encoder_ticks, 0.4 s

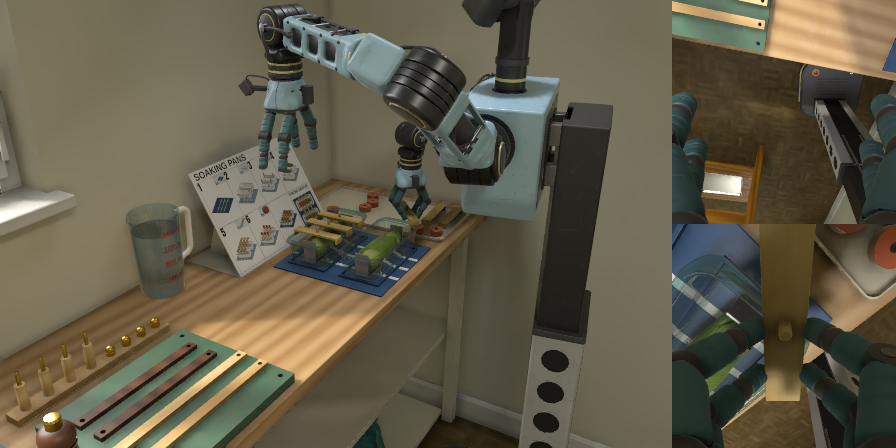R joints 60 77 -85 133 -112 77 23, 328 -260 114, 0 -1 -100, -81 -58 0, 21, tips 19 -18 130, 19 19 131, -19 18 131, -19 -19 130. L joints -4 125 26 104 129 -99 117, 385 340 465, 0 0 -100, 0 -100 0, 112, tips 19 66 131, 19 -66 131, -19 -66 131, -19 66 131. Torso joints 828. Base. Camera -126 1341 824, 35 -84 -41, -92 -38 -2
2730,2921,1080,3562,771,2928,2308,21,19,-18,130,19,19,131,-19,18,131,-19,-19,130,2003,3469,2347,3230,3520,922,3376,112,19,66,131,19,-66,131,-19,-66,131,-19,66,131,828,0,0,2048

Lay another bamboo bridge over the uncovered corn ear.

2750,2729,1063,3543,739,3002,2239,7,19,5,119,19,-17,110,-19,-19,109,-19,17,110,2004,3469,2347,3230,3521,922,3376,112,19,66,131,19,-66,131,-19,-66,131,-19,66,131,828,0,0,2048
